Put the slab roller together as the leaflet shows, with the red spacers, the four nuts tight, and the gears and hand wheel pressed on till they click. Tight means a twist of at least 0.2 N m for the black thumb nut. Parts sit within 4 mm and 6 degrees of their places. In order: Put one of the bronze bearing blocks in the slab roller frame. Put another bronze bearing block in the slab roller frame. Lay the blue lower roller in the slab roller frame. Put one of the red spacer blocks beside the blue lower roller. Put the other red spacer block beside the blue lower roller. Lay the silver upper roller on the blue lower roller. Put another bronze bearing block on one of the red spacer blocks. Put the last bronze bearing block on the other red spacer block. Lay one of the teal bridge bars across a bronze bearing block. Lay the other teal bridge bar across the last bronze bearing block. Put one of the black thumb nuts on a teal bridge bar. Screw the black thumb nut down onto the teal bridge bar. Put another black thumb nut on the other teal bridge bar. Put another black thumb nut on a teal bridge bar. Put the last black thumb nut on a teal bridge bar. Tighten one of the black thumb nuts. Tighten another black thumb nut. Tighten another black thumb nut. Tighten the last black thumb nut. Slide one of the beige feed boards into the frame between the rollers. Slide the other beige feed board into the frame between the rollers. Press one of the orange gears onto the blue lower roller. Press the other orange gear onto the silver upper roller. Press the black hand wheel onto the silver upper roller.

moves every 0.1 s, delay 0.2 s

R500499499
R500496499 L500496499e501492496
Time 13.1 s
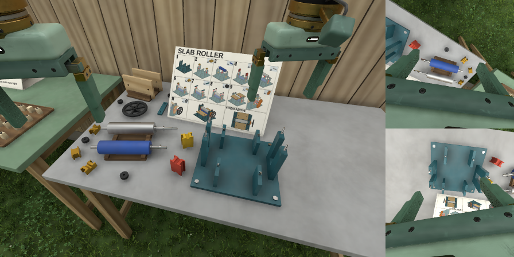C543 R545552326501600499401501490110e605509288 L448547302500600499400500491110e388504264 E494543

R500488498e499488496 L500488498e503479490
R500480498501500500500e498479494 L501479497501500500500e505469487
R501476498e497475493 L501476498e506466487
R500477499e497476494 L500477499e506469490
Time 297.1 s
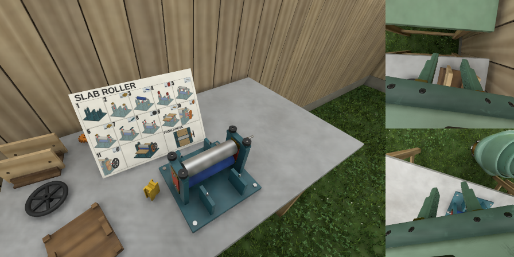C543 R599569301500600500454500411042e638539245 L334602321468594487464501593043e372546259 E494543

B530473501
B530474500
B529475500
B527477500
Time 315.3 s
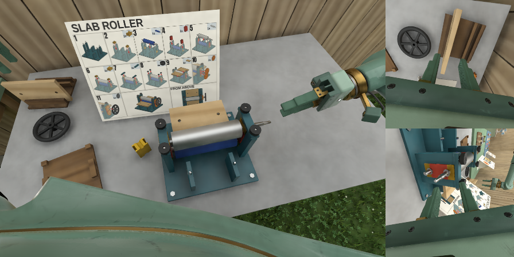C561 R561593310416551483455416471036e623568249 L366594351501600500492500600036e372534279 E512561

R537481473511493479500
R537482473511493478500
R537482473510493478500
R537481473509492478500
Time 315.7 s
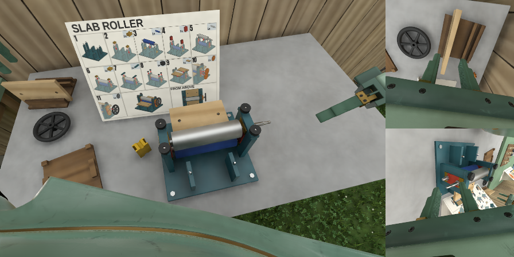C561 R576585299437577487435439454036e633554238 L366594351500600500492500600036e371534279 E512561

R538481473508492478500
R538481473508492479500
R538481472507492480500
R538480472506492481500
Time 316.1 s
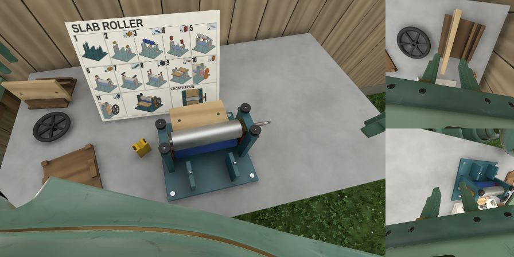C561 R592577288465593493426468441036e637542226 L366594351500600501492499600036e372534279 E512561

R538480472504493482500
R537480473504494483500
R534482475503495486500
R529484477502496489500
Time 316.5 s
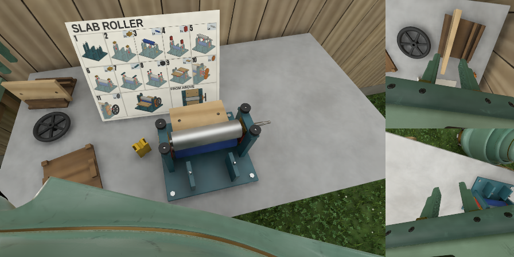C561 R605570278487599498427489433036e638536216 L366594351500600501492499600036e372534279 E512561

R521487483
R513491489500499497500 L500500500
R507496495
hold
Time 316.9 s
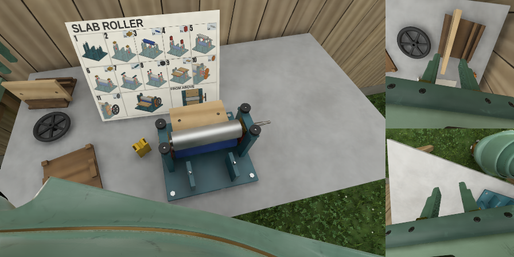C561 R616564270500600501429501429036e636531203 L366594351500600501492499600036e372534279 E512561

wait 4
R500500500
hold
hold
L498512499500501501500
L496525498500502501500
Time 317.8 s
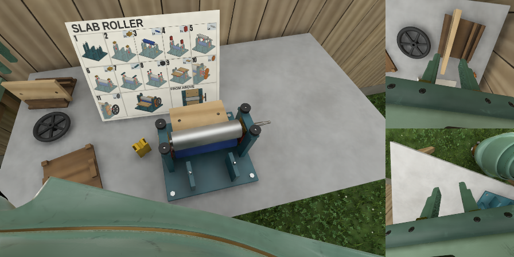C561 R617564270500600501430501429036e636531203 L366594351500600501492499600036e372534279 E512561

L495534497500502500500
L496535498500502500500
L498531499
L499523500
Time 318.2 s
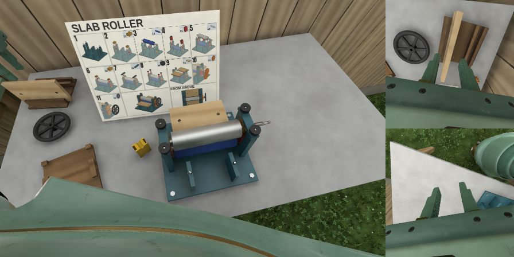C561 R617564270500600501430501429036e636531203 L365604350500600500495500600036e372536280 E512561

L499512500
L500504499
hold
hold
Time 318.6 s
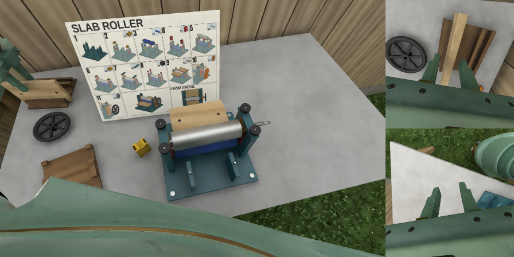C561 R617564270500600501430501429036e636531203 L364613350500600500495500600036e373538281 E512561

L500499500500500500464
hold
hold
L500500500
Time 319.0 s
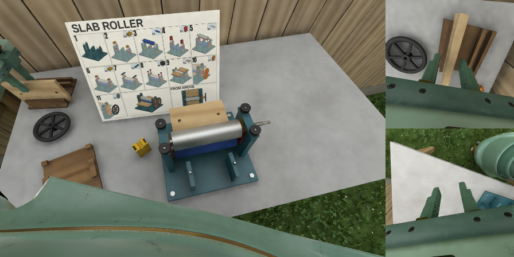C561 R617564270500600501430501429036e636531203 L364613350500600500495500600019e373538281 E512561

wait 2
L500498500
L500490500
L500480500
L500471499
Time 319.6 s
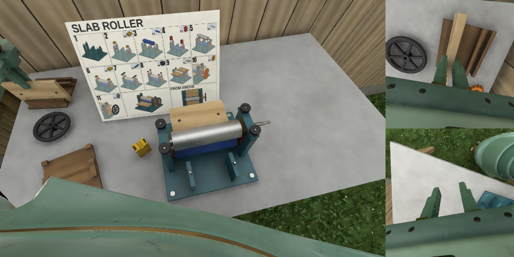C561 R617564270500600501430501429036e636531203 L364612350499600500495500600011e373537281 E512561

L500466499
L500466499
L500469500
L500476500
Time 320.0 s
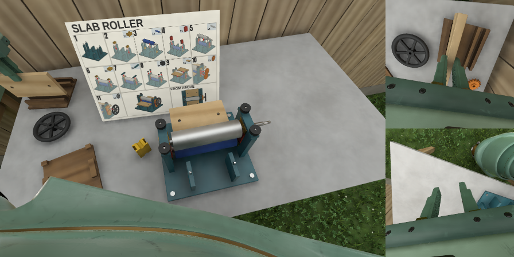C561 R617564270500600501430501429036e636531203 L364600350499600501495499600011e371535279 E512561

L500484499
L500492499
hold
hold
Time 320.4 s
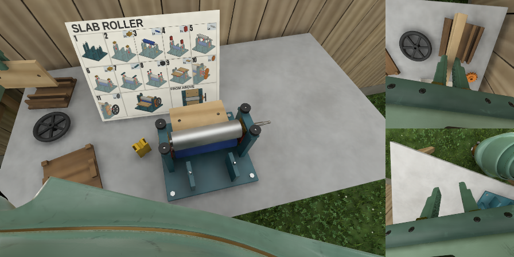C561 R617564270500600501430501429036e636531203 L364592350499600500495500600011e371534278 E512561

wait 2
E500494
E499479
E499464
E498462
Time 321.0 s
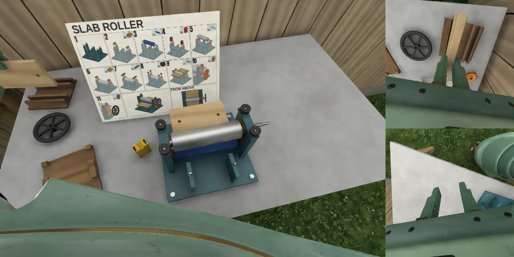C561 R617564269500600501430501429036e636531203 L364592350499600500495500600011e371534278 E512560

hold
hold
hold
hold
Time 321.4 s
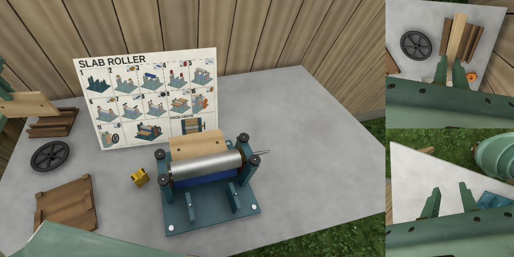C553 R617566268500600501430501428036e637533202 L363595347499600500495500600011e371537275 E512552

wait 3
B499499500
B492496500
B483491500
L501497497 B473486500
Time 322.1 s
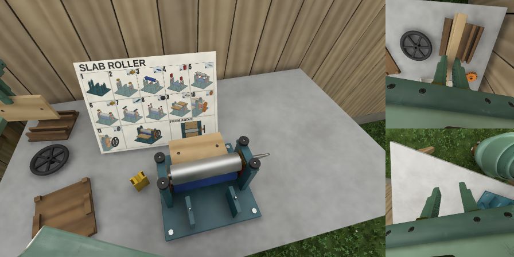C552 R617567268500600501430501428036e637533201 L363595347499600500495500600011e371537275 E512552

B464482501
B457479501
B452476500
B448474500
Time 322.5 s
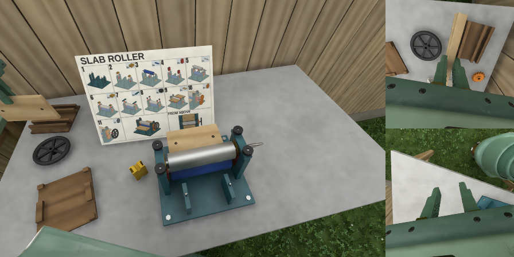C552 R617567268500600501430501428036e637533201 L364595347499600500495500600011e371537275 E512552

B446474501
B446474501
B449475500
B453477500
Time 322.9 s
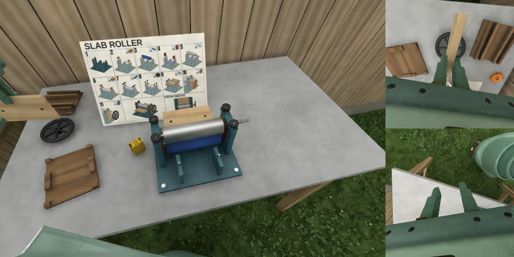C552 R617567268500600501430501428036e636534202 L363594347499600500495500600011e371537275 E512552

B460480501
B467483501
B476488500
B486493500
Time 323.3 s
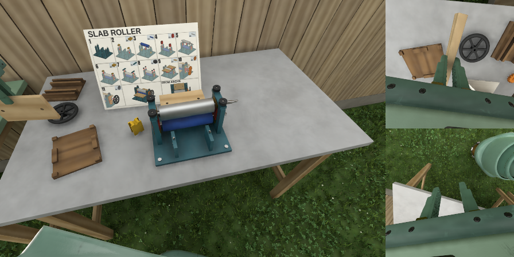C552 R617567268500600501430501428036e636534202 L363594347499600500495500600011e371537275 E512552

hold
hold
hold
hold
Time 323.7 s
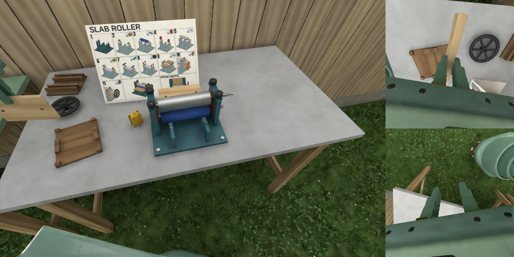C552 R617567268500600501430501428036e636534202 L363594347499600500495499600011e371537275 E512552

hold
hold
hold
L509498504
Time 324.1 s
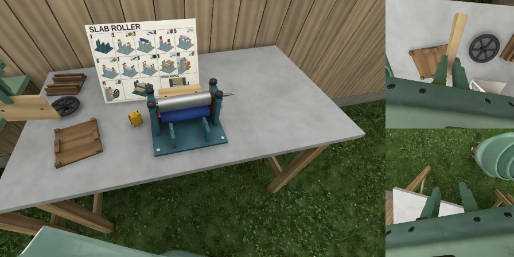C552 R617567268500600501430501428036e637533202 L364594347499600500495500600011e371537275 E512552

L519497509502500501500
L532494519508502502500
L543491527513503504500
L552488531519506505500
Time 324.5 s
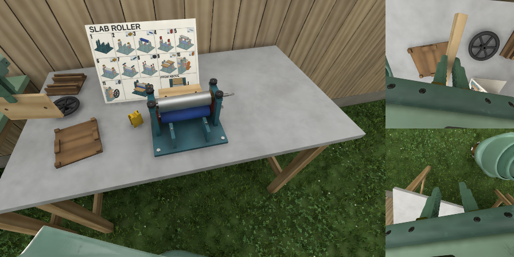C552 R617566268500600501430501428036e637533202 L367594349499600501495499600011e371537276 E512552

L558486531523508506500
L562484528526511506500
L565483525529513506500
L567483521531514504500
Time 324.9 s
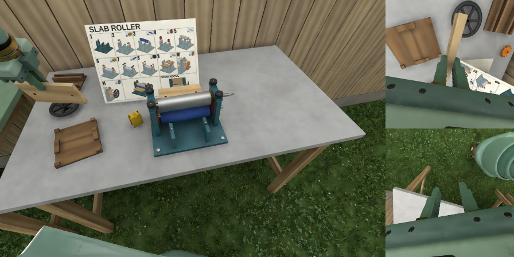C552 R617567268500600501430501428036e637533202 L387590361492596526503474597011e372537277 E512552

L569482517531515503500
L570481512531515501500e505502509
L571482508531514498500
L571483503530512496500
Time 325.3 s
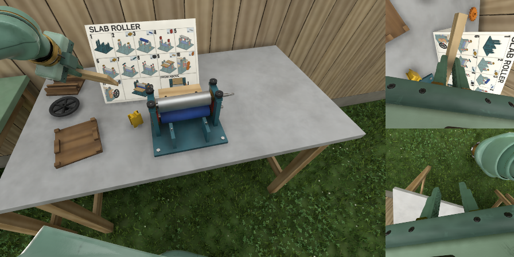C552 R617567268500600501430501428036e637533202 L414584370494576564523438575011e373538279 E512552

L571487497529509494500
L570489491528506493500
L568491485526503492500e532527535
L565495479524499491500e542535537
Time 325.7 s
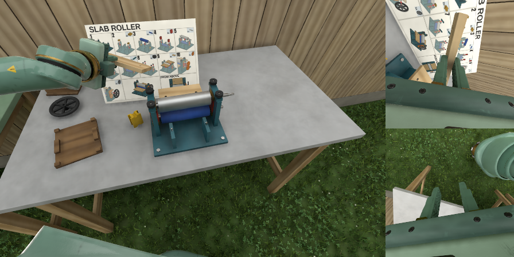C552 R617567268500600501430501428036e637533202 L447577372511538592528410534011e380544290 E512552

L561500472522496490500e551546534
L555506464517492491500e559557526
L549512458512489492500e564566514
L542518454506486493500e567572498
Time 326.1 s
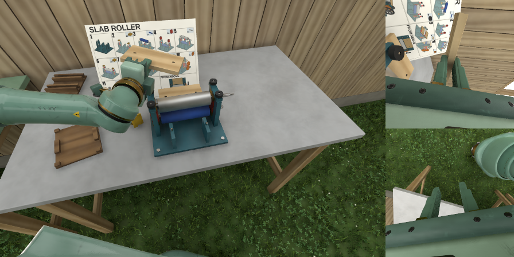C552 R617567268500600501430501428036e637534202 L473575363511505599516401503011e400562303 E512552

L537524451502485493500e567573481
L531530449499486495500e561567467
L526535449499487496500
L519541457499490496500
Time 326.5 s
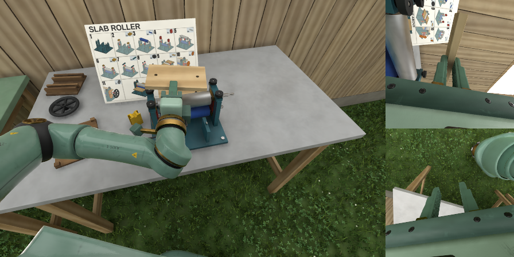C552 R617566268500600501430501428036e636533201 L489582346495498600507400498011e420584301 E512552

L513544467499493497500
L506538484500496499500
L501528497500498499500
L498519506
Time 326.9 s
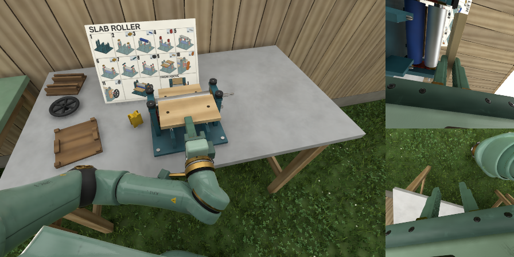C552 R616567268500600501430501428036e636534202 L498600327479500598501400500011e438605282 E512552

L498513507499500500500
L498507505
hold
hold
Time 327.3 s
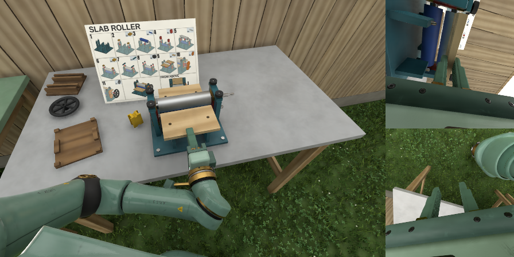C552 R617566268500600501430501428036e637533202 L498607329478500597500400500011e438605281 E512552

hold
hold
L500505504
L500511509501500501500
L500514510
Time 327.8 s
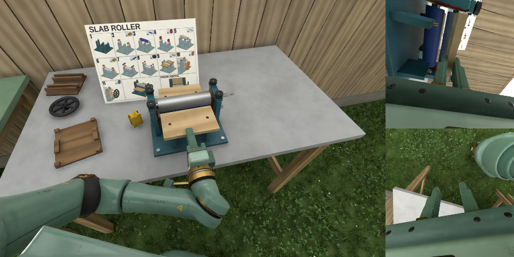C552 R617566268500600501430501428036e636533202 L497609330478500597500400501011e438605282 E512552

L500513507
L500508503
hold
hold
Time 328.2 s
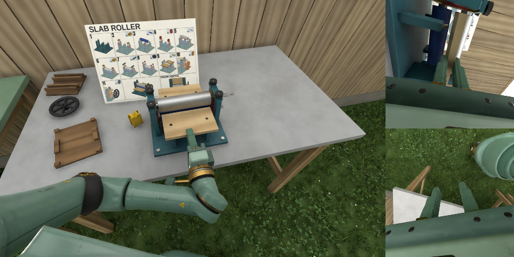C552 R617566268500600501430501428036e636533202 L497614333478499597501400500011e438605282 E512552

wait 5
L499500500
L499503500500500500500
L500505500
L500505500
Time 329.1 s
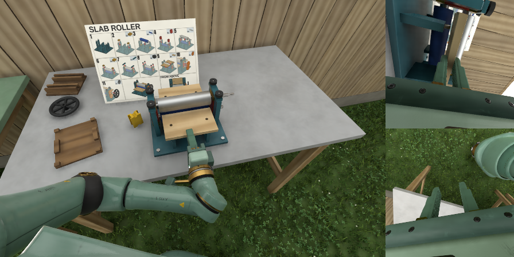C552 R617566268500600501430501428036e636533202 L497615333478500597501400500011e438605282 E512552

L500504500
L500505500
L499506500499500500500
L499505500
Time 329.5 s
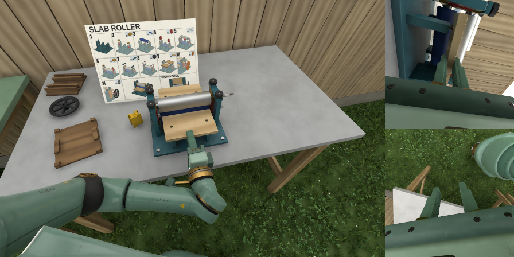C552 R617566268500600501430501428036e636533202 L497617333478500598501400500011e439605282 E512552

L499503500
L500502500
hold
L500500500500500500500
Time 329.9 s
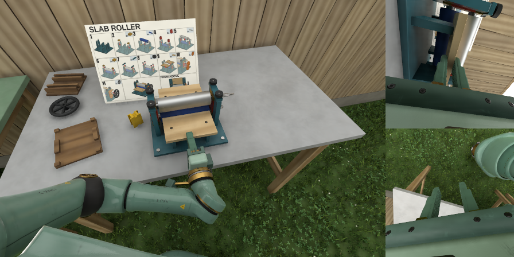C552 R617567268500600501430501428036e637533202 L497618333478499598501400500011e439605281 E512552

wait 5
R499501514501501501540 L500500500499500500540
R500502530502502501540 L500500497499500500540
R506502548503503502532 L503500487500500500540
R512501560505504504500 L507498476500500500536
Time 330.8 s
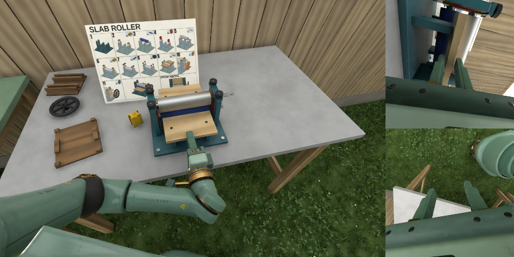C552 R616567274499600502429501429076e637535208 L497618333478500598501400501050e439605281 E512552

R517501566507506505500 L514489473
R521500567508507506500 L521476479500501500500
R524499568508508506500 L528461495501503500500
R524499567508507506500 L532450510501506500500e522485524
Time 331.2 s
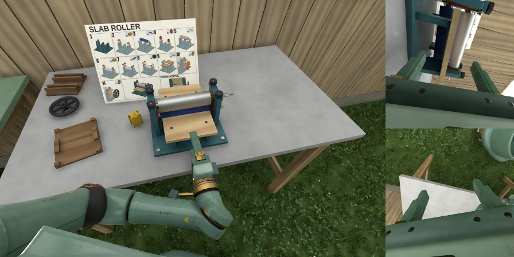C552 R622568296493599508425501434086e638540224 L501615324478501598501400501086e441608277 E512552

R523500562507506504500 L530445521501510500500e516476537
R521500555506505503500 L526444527501512500500e507470543
R515499540 L515446534501514500500e494463546
R510499525503502500500 L505450540500514501500e480457548
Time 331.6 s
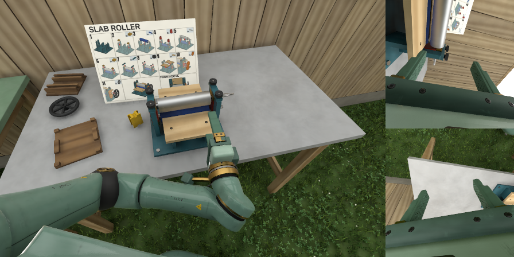C552 R631568323486597518419499441086e633543244 L514595329488500599502400500086e449603284 E512552

R505498512 L489458544496514505500e463452545
L476467545490514510500e449448539
L464476543485513515500e439444529
L455483540481511519500e437442518
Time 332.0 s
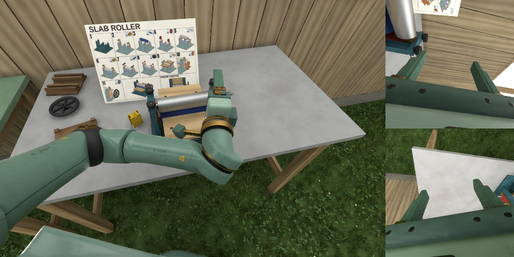C552 R635568332485597521418499443086e628541255 L512575349510507599509401506086e436580307 E512552

L448488535478509523500e439443507
L444492529476508525500e445447499
L440494522474507525500
L436495516472506524500
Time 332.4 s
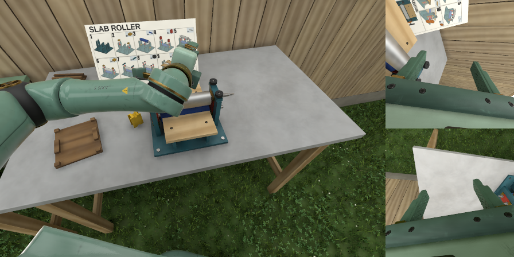C552 R635568332486597521418500443086e628541255 L492570364516540590541414531086e412557311 E512552

L433495508470506523500
L433496498469506520500
L435495484468506516500
L438496471468506513500
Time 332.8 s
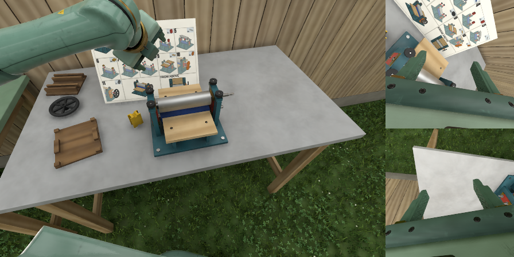C552 R635568332486597521418500443086e628541255 L464568368504576565568450554086e397542306 E512552

L444497458469507510500
L452499448470508506500
L461500443473508503500
L469502443477508501500
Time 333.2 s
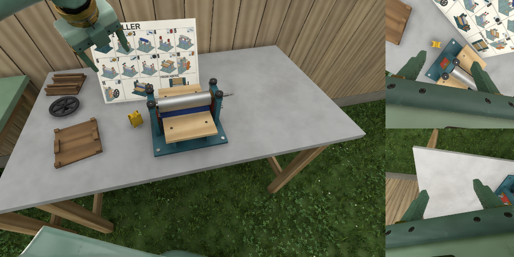C552 R635568332485597521418500443086e628541254 L444566355497595532577482561086e389535300 E512552

L479502453483507500500
L486501466489505500500
L491501478493503500500
L493500485495502501500
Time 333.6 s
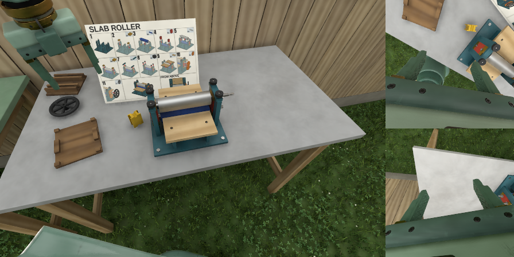C552 R635568332486597521418500443086e628541255 L432566333500600504584498554086e378532287 E512552

L496500492
hold
L500501499
hold
